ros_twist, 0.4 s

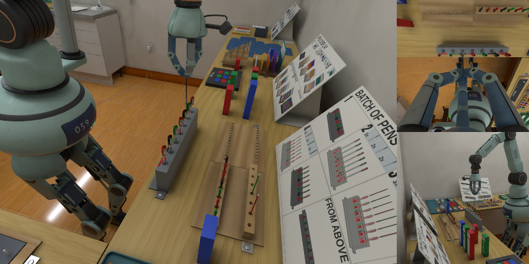R 401 53 1046, 0 0 -100, -51 -86 0, 0, tips 0 -8 146, 8 4 146, -7 4 147. Base. Camera 548 -459 1270, -15 77 -62, 97 24 6

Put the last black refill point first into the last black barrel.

twist: {linear: {x: -0.005, y: 0.003, z: -0.020}, angular: {x: 0.00, y: 0.00, z: 0.00}}
gripper: {position: 0.000}
thumb: {thumb_x: 0.000, thumb_y: 0.000, thumb_z: 0.000}
index: {index_x: 0.000, index_y: 0.000, index_z: 0.000}
middle: {middle_x: 0.000, middle_y: 0.000, middle_z: 0.000}
cmd_vel: {linear: {x: 0.000, y: 0.000}, angular: {z: 0.000}}
